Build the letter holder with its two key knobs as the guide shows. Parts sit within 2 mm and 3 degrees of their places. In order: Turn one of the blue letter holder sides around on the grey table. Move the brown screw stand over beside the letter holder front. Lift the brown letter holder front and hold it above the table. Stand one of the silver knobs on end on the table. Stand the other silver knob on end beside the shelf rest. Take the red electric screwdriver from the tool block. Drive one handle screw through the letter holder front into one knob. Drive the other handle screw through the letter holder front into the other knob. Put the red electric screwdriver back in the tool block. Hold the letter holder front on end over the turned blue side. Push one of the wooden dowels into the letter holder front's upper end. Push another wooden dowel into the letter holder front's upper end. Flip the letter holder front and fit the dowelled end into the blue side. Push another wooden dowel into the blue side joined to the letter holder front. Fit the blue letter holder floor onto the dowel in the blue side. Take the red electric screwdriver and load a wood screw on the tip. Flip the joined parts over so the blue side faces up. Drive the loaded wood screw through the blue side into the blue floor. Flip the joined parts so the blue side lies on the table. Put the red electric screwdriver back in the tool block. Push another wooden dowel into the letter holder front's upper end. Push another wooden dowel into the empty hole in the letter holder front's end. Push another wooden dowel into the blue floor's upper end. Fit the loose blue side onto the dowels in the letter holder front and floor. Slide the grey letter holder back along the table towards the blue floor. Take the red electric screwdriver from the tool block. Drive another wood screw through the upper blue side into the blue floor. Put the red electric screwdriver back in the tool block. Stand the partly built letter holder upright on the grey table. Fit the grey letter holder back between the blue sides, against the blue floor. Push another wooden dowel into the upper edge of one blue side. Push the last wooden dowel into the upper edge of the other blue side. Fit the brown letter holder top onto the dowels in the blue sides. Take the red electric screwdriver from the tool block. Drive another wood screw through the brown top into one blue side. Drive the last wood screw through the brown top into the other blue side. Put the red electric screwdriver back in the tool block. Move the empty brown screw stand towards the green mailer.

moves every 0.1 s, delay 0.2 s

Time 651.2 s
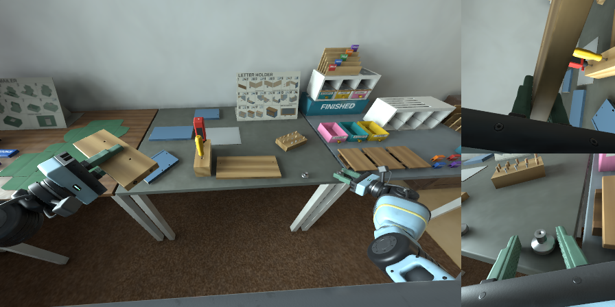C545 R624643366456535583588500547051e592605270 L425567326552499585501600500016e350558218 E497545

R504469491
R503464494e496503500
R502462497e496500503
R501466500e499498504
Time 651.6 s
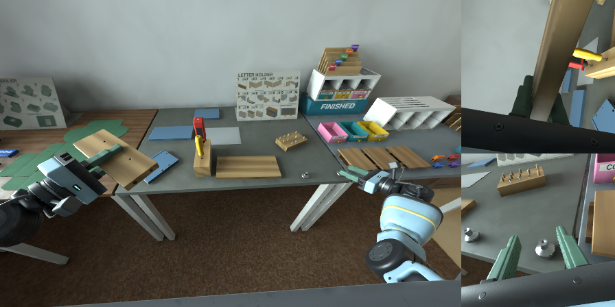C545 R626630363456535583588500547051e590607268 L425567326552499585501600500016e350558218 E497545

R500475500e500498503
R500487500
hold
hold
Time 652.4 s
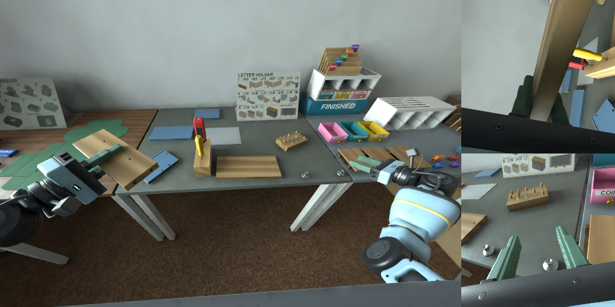C545 R626617362456535583588500547051e590607269 L425567326552499585501600500016e350558218 E497545

B526498555
B531498563
B532498566
B530498563
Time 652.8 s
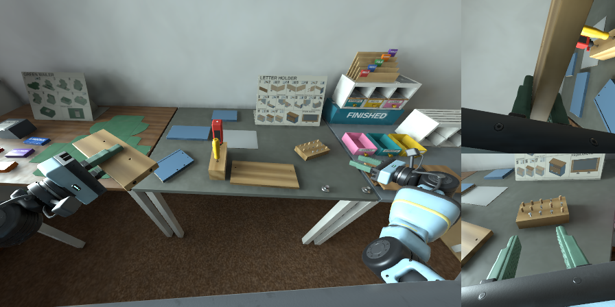C545 R626617362456535583588500547051e591607265 L425567326552499585501600500016e350558220 E497545

B526498555
B520499543
B513499528
hold
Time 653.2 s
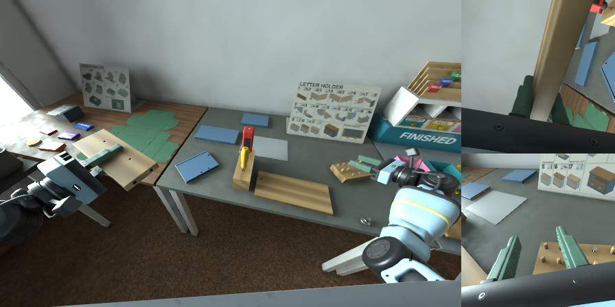C545 R626617362456535583588500547051e591607266 L425567326552500585501600500016e350558219 E497545

R501499498
hold
hold
hold
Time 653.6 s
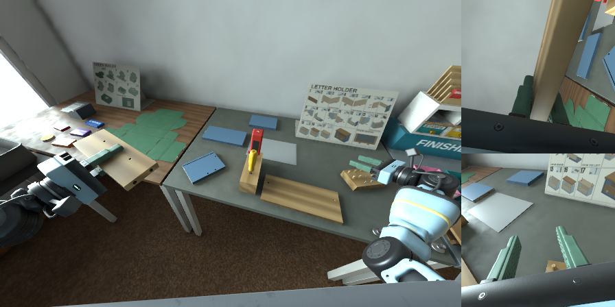C545 R626617362456535583588500547051e590607269 L425567326552499585501600500016e350558218 E497545

hold
hold
R498499501501499499500
R487494507504495495500
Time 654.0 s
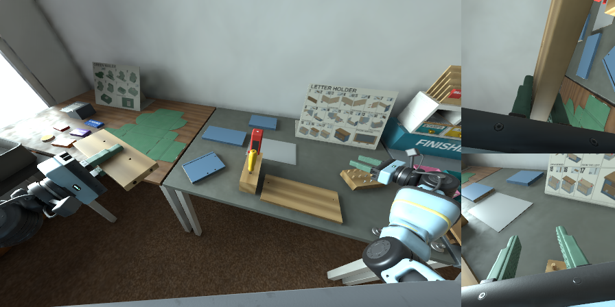C545 R626617362456535583588500547051e590607269 L425567326552499585501600500016e350558218 E497545

R474488513508490490500
R463482519511485486500
R457480522513482484500
R455479522515480482500e492489518
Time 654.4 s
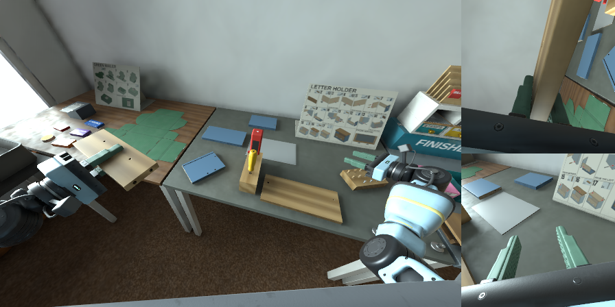C545 R619613366451533581582487555051e589606270 L425567326552499585501600500016e350558218 E497545

R454479521516480482500
R453478520516480482500
R451479517517480482500
R451479514518480482500
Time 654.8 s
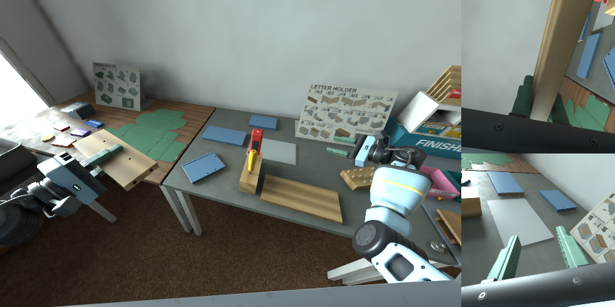C545 R599604376437531571555454569051e586602277 L425567326552499585501600500016e350558218 E497545

R451480512518480483516e488487517
R453480510519480483500e487485518
R453481508519479483500e489486516
R454482506519479483500e490486515
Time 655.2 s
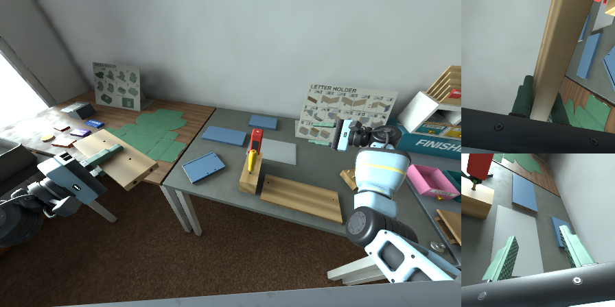C545 R577596382426533558518426564066e582597284 L425567326552499585501600500016e350558218 E497545

R455483504520479484500e489486514
R455484502521479485500e488486512
R457487500520479485500e488486511
R459488498520479486500
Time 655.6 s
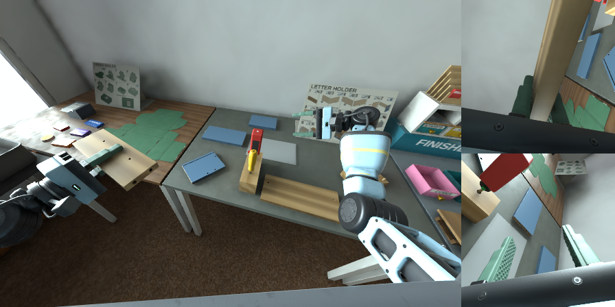C545 R555587385418538542476410535067e576589292 L425567326552499585501600500016e350558218 E497545

R460489497521479486500
R462490495521479486500
R464491494521478487500
R466493493520478487500
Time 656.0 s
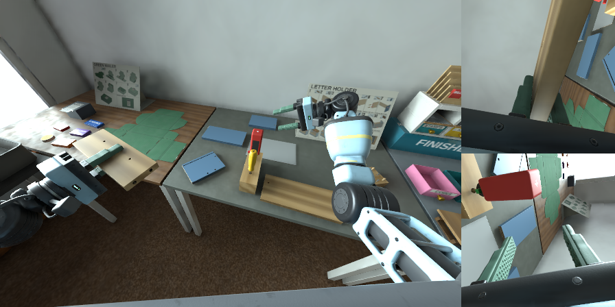C545 R537582384416546528451413495067e571583297 L425567326552499585501600500016e350558218 E497545

R468494493520478487500
R470495492520477488500e486485508
R472497491520477488500e485487507
R474498490520477488500
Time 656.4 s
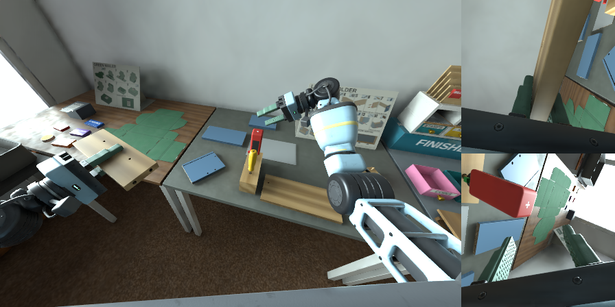C545 R525580381418555517444429458067e568578300 L425567326552499585501600500016e350558218 E497545

R477500491519476488500
R479501491519475489500
R482501491519475489500
R485502491518475489500
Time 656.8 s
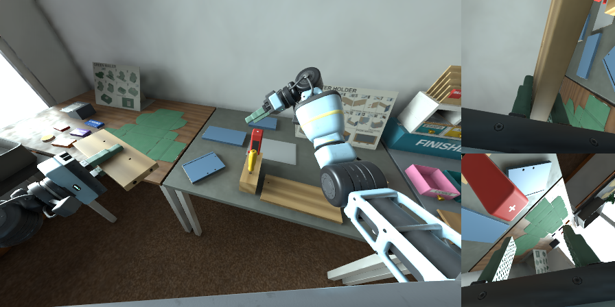C545 R512580377426567505459460418067e561571303 L425567326552499585501600500016e350558218 E497545

R487503491517475489500
R490504492516475489500
R493504494516474489500
R497504495516473489500
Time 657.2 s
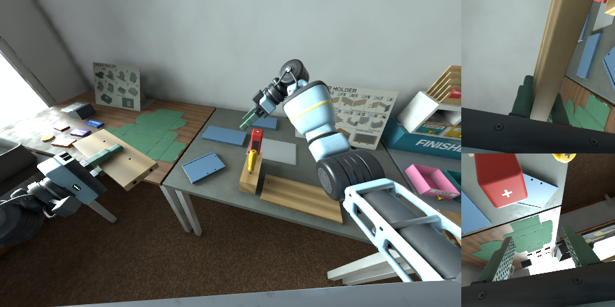C545 R507581374437577499485486402067e559567304 L425567326552499585501600500016e350558218 E497545

R500505495515473489500e491490502
R503504496514473488500e492489503
R505503497513472488500e494487503
R510503499512472488500e496487504
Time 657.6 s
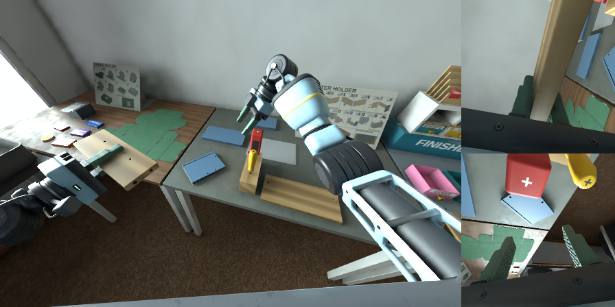C545 R506583371455589495530510405067e554561306 L425567326552499585501600500016e350558218 E497545

R513501501511472488500
R517501502510471487500
R520498503509471487500
R524496504507471486500
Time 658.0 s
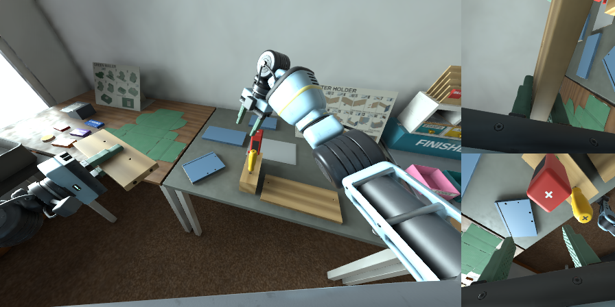C545 R510584371472596495564515425067e554557307 L425567326552499585501600500016e350558218 E497545

R526494506506472486500
R523493505505476488500
R518495504504482491500
R510498503502490495500
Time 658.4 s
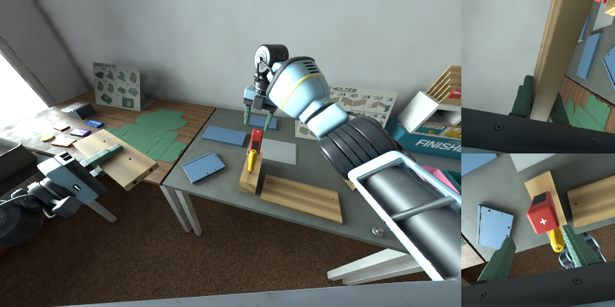C545 R520582373494600498591505460067e554550307 L425567326552499585501600500016e350558218 E497545

hold
R499500500
hold
hold
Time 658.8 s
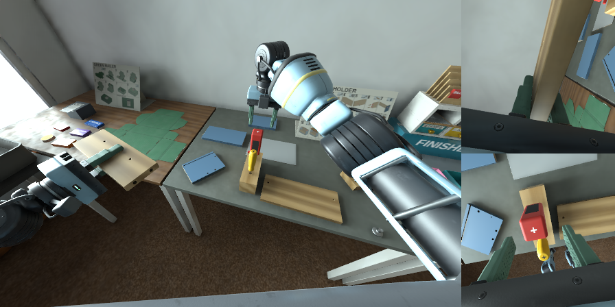C545 R524581374500600500596500472067e555548308 L425567326552499585501600500016e350558218 E497545

hold
R500500499
hold
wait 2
R498512499500499500493
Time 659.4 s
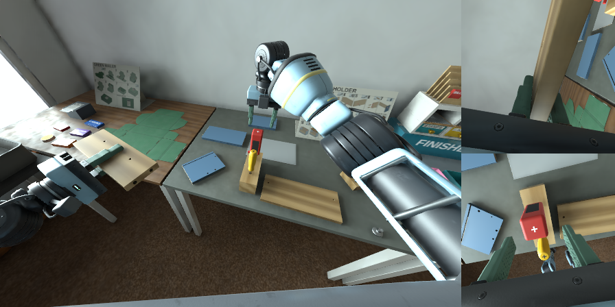C545 R524581374500600500596500472067e556549308 L425567326552499585501600500016e350558218 E497545

R496525499
R497535500500499500500
R498538500
R499540500500499500500
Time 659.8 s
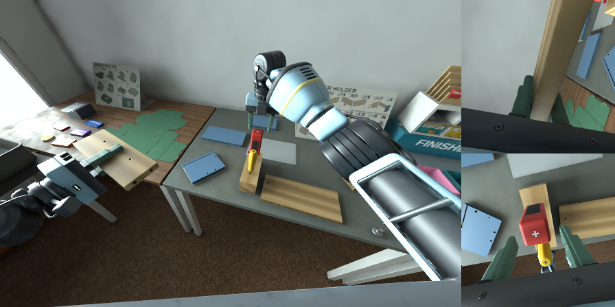C545 R523588374500600500596500473060e556552307 L425567326552499585501600500016e350558218 E497545

R500537500
R500529500
R500521500
R500511500
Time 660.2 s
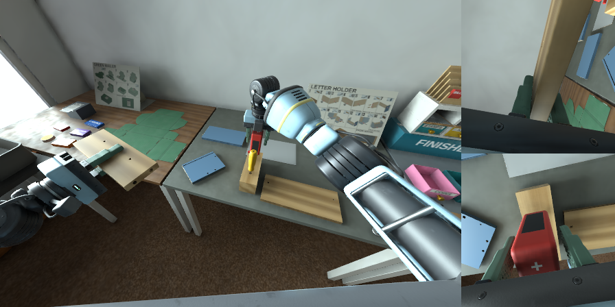C545 R523605374500600500596500474060e557560306 L425567326552499585501600500016e350558218 E497545

hold
hold
R500499500500500500460
R501500500500500500460
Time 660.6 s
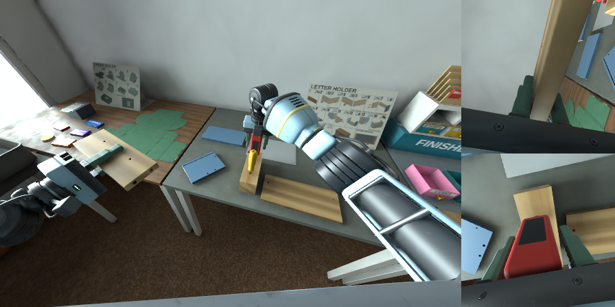C545 R522609374500600500596500474060e557563306 L425567326552499585501600500016e350558218 E497545

R500500500500500500460
R500500500500500500490
R500500500500500500490
R500500500500500500490
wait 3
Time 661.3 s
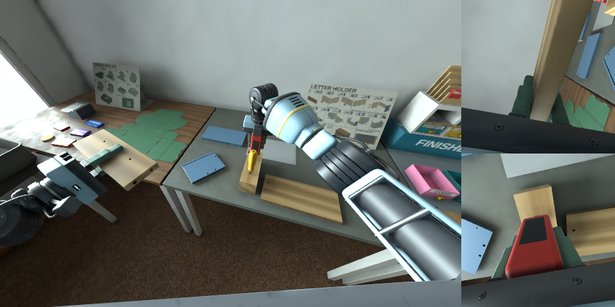C545 R523609374500600500596500474042e557563306 L425567326552499585501600500016e350558218 E497545

hold
R500488499
R500475499
R500465500
R501463499e498485503
R506464498500501500500
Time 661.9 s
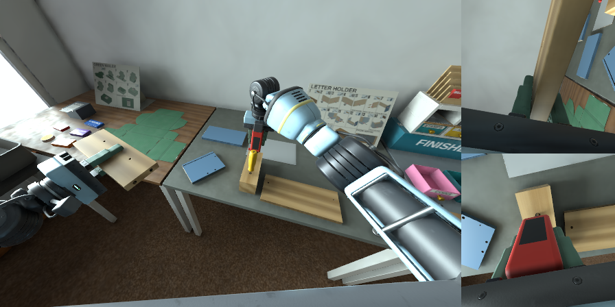C545 R523602373500600500597500474042e557561306 L425567326552499585501600500016e350558218 E497545

R515468497
R532479496501503500500e534490500
R545492493501505500500e551494496
R552500491501506500500e557495492
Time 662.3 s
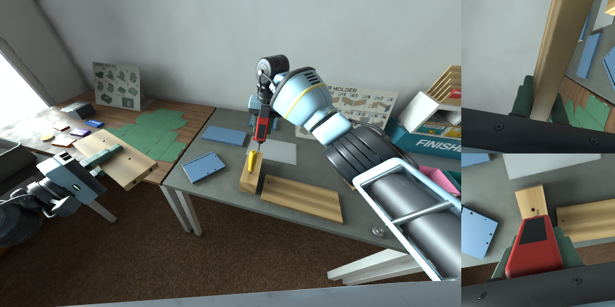C545 R527588373500600501596500473042e560555307 L425567326552499585501600500016e350558218 E497545

R552500491501505500500e554491488
R552500491500505500500e548491486
R552500491500505500500
R552501491501505500500
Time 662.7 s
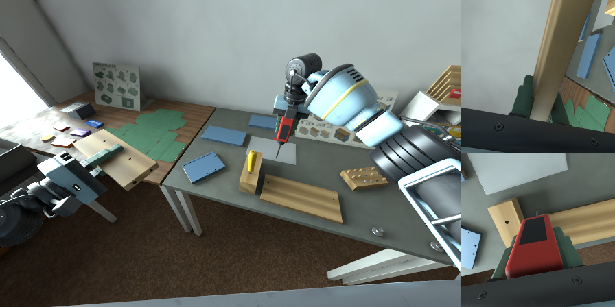C545 R552588369501600502593500464042e587551302 L425567326552499585501600500016e350558218 E497545

R552499492501506500500
R552499492501506499500
R551499492501505499500
R551499492501505500500
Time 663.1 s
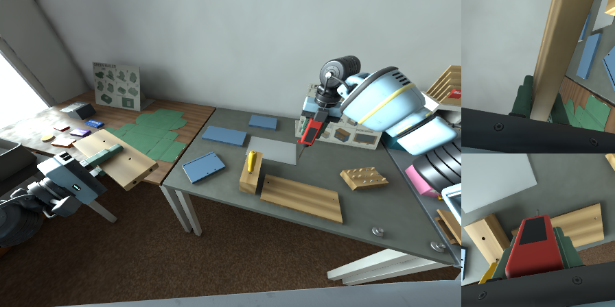C545 R572588365501600503590500457042e599552296 L425567326552499585501600500016e350558218 E497545

R552500491501505500500
R552500491501505499500
R551499492501506499500
R551499492501506500500
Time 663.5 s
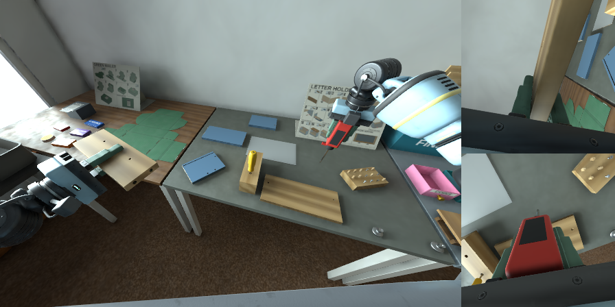C545 R594588361502600505587501450042e611552288 L425567326552499585501600500016e350558218 E497545

R552499492501505500500
R552499491501505500500
R551499491501505499500
R551500492501505499500
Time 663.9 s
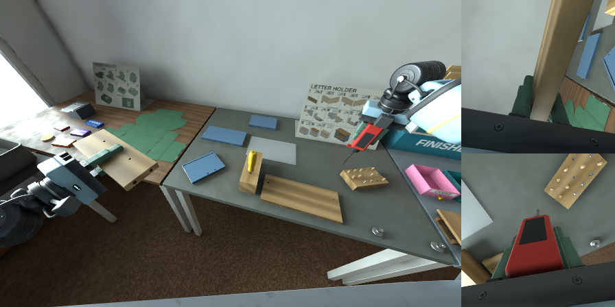C545 R620588357503600506582501443042e621550279 L425567326552499585501600500016e350558218 E497545

R549500492501505499500
R542499493501505500500
R532498495501504500500
R516499497
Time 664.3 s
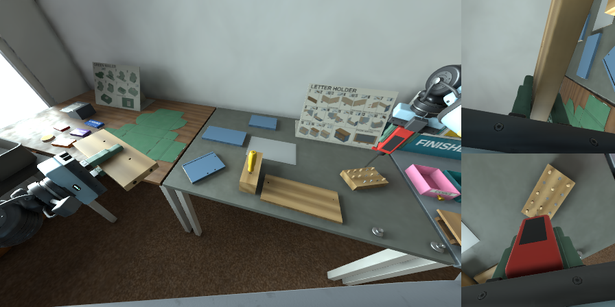C545 R641588354504600507577502437042e623549276 L425567326552499585501600500016e350558218 E497545

R504499499
hold
hold
hold
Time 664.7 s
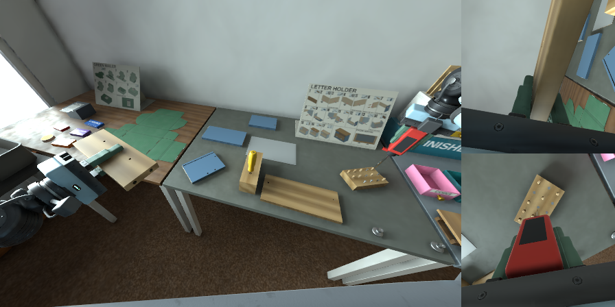C545 R645588353504600508576502435042e624548276 L425567326552499585501600500016e350558218 E497545

R500506495
R500512490
R500515487
R500514487
R500514488500500499500
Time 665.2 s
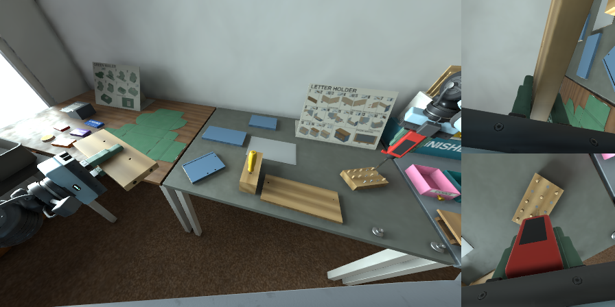C545 R645592350504600508576502436042e627550271 L425567326552499585501600500016e350558218 E497545

R499512490
R499507493
R500502497
hold
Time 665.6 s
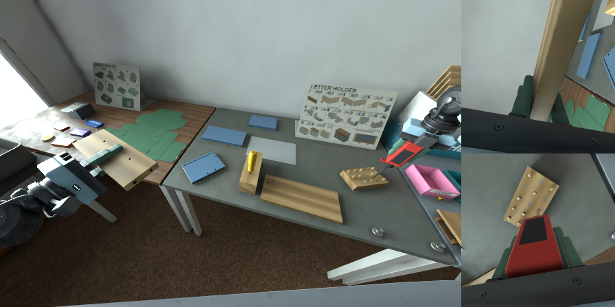C545 R645598346505600508576501436042e630552266 L425567326552499585501600500016e350558218 E497545

hold
R500500500
R499501500
R499503500
R499504500
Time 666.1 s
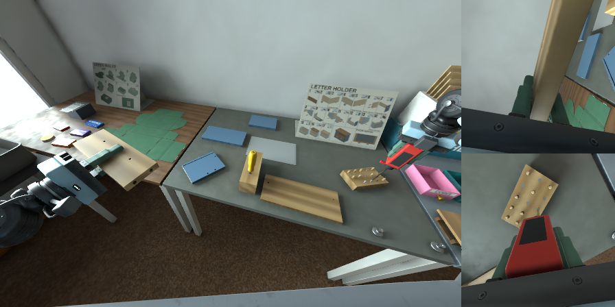C545 R645599345505600508576501436042e630552266 L425567326552499585501600500016e350558218 E497545

R500506500
R500508499
hold
hold
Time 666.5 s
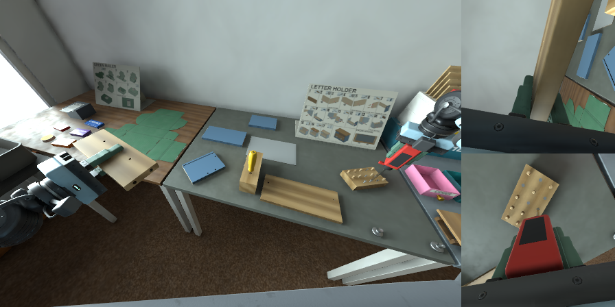C545 R644600346505600508576501436042e630553266 L425567326552499585501600500016e350558218 E497545

R501506500499500501500
hold
R500503500
R500500500
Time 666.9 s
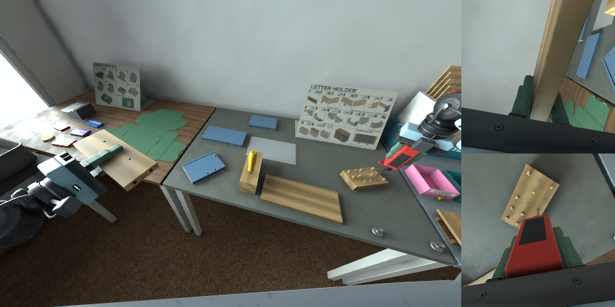C545 R645600346505599509577502436042e630553266 L425567326552499585501600500016e350558218 E497545

R500495499
R500489500
R500483500
R500483499
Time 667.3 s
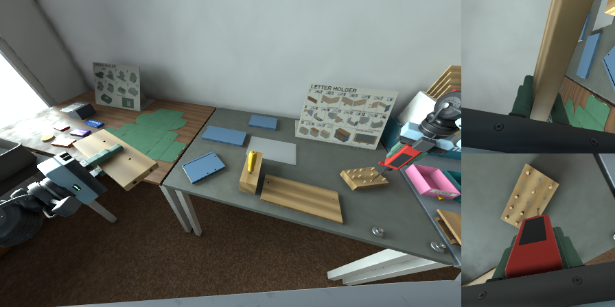C545 R644599345505600508577501436042e630552266 L425567326552499585501600500016e350558218 E497545

R500485500
R500489500
R500494500
hold
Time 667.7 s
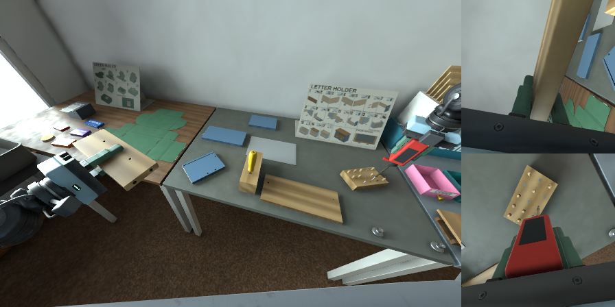C545 R644593345505600508577501436042e630551266 L425567326552499585501600500016e350558218 E497545

hold
R490493499
R480487498
R471482497
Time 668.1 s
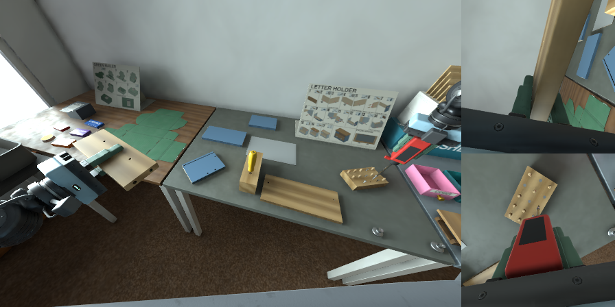C545 R644592345505600508577501436042e630550266 L425567326552499585501600500016e350558218 E497545

R467480497
R470482497
R478487498
R489493499
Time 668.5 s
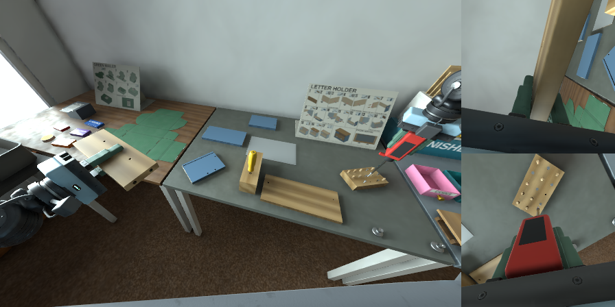C545 R631584345505600508577501436042e630549266 L425567326552499585501600500016e350558218 E497545

hold
R500499500
hold
hold
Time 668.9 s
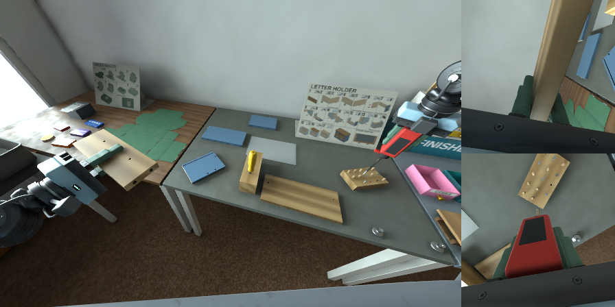C545 R627582344505600508577501436042e630549266 L425567326552499585501600500016e350558218 E497545

B499499500
B499496500
R500499499 B499493500
B498491500
B497488500
B497485500
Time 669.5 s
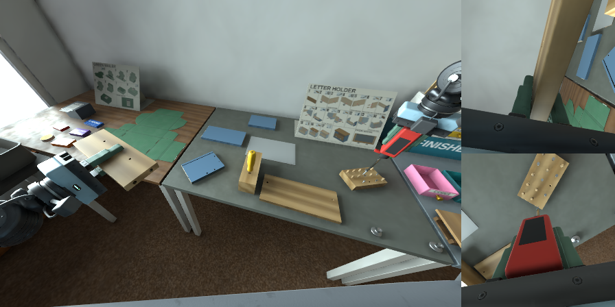C545 R627582344505600508577501436042e630549267 L425567326552499585501600500016e350558218 E497545

B496483500
B496480500
B495478500
B495476499
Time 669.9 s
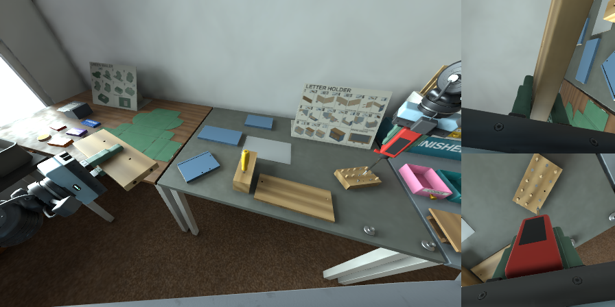C545 R627582344505600508577501436042e631549266 L425567326552499585501600500016e351558218 E497545

B494474499
B494472500
B493470500
B493468500
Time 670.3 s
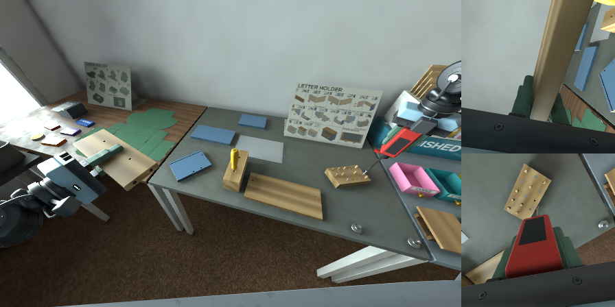C545 R627582344505600508577501436042e632549266 L425567326552499585501600500016e352558218 E497545

B492466500
B492465500
B492464500
B492463500
